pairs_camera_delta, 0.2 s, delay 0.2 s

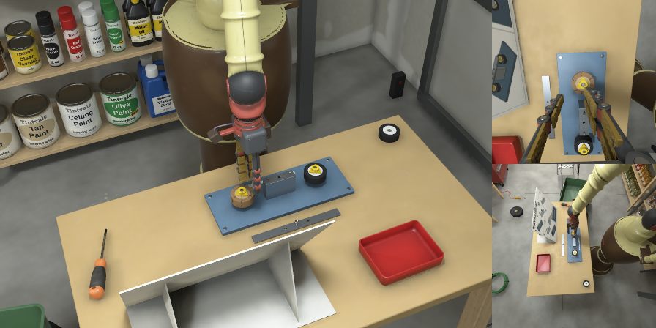R 14 37 1468, 5 72 69, -37 -63 69, 44. Base. Camera 1166, -4 -71 -70

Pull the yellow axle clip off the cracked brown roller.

position x=-29 y=-5 z=+14 rotation rx=+0.2 ry=-0.4 rz=+0.3 | base forward=+0 left=+0 turn_left=+0.0
